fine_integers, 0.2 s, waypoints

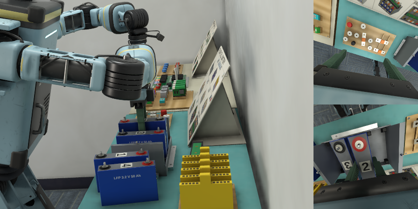R 377 8 111, 1 -1 -100, 11 99 -1, 39. L 376 333 204, 0 1 -100, 0 -100 -1, 110. Base. Camera 440 -1474 572, -1 97 -26, 100 -1 -9
37676,801,11100,1721,31295,-103,3886,37575,33343,20422,-31365,30,45,11000,0,0,0

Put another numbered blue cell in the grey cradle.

37622,807,9939,1714,31299,-99,2887,37534,33335,20460,-31365,32,33,11000,3,2,0
